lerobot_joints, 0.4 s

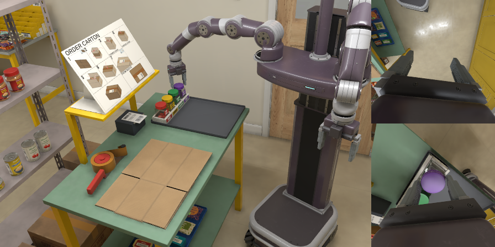R joints 83 86 0 45 0 50 -148, 131 -732 116, -1 1 -100, -91 42 1, 65. L joints 19 14 35 98 0 34 -19, 399 302 304, 0 0 -100, 0 100 0, 94. Torso joints 877. Base. Camera 1380 639 1080, -57 -61 -56, -69 72 -8
{"right_j1.pos": 82.5, "right_j2.pos": 86.1, "right_j3.pos": -0.4, "right_j4.pos": 44.5, "right_j5.pos": -0.4, "right_j6.pos": 50.5, "right_j7.pos": -147.7, "right_grip.pos": 69, "left_j1.pos": 18.8, "left_j2.pos": 13.5, "left_j3.pos": 34.9, "left_j4.pos": 98.0, "left_j5.pos": 0.1, "left_j6.pos": 33.7, "left_j7.pos": -18.9, "left_grip.pos": 100, "t1.pos": 876.6, "forward.pos": 0.0, "left.pos": 0.0, "turn_left.pos": 0.0}

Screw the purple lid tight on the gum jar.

{"right_j1.pos": 82.4, "right_j2.pos": 87.3, "right_j3.pos": -0.5, "right_j4.pos": 43.4, "right_j5.pos": -0.5, "right_j6.pos": 50.5, "right_j7.pos": -159.5, "right_grip.pos": 56, "left_j1.pos": 18.8, "left_j2.pos": 13.5, "left_j3.pos": 34.9, "left_j4.pos": 97.9, "left_j5.pos": 0.1, "left_j6.pos": 33.7, "left_j7.pos": -18.8, "left_grip.pos": 100, "t1.pos": 876.6, "forward.pos": 0.0, "left.pos": 0.0, "turn_left.pos": 0.0}
